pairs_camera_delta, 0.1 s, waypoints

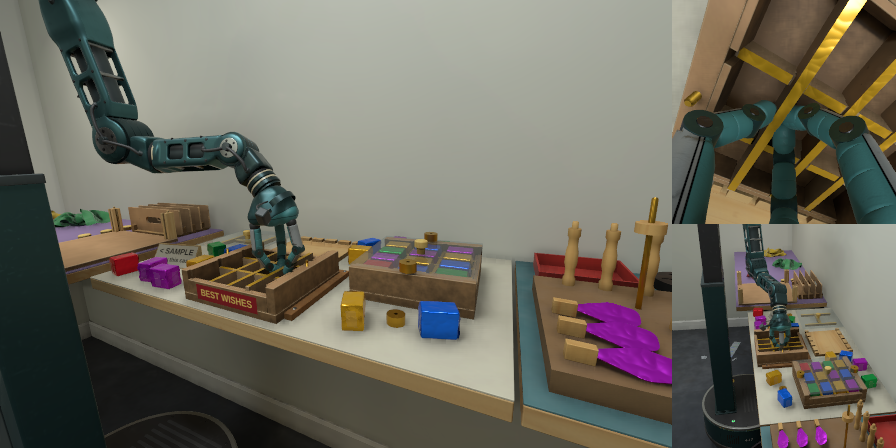R -110 88 620, 8 98 20, -87 -2 49, 2, tips 0 -15 153, 5 3 151, -6 3 149. Base. Camera 261, -4 -98 -21

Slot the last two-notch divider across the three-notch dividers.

position x=+0 y=+4 z=+1 grip=+11 thumb thumb_x=+0 thumb_y=+21 thumb_z=-11 index index_x=-22 index_y=-12 index_z=-17 middle middle_x=+18 middle_y=-10 middle_z=-13 | base forward=+0 left=+0 turn_left=+0.0
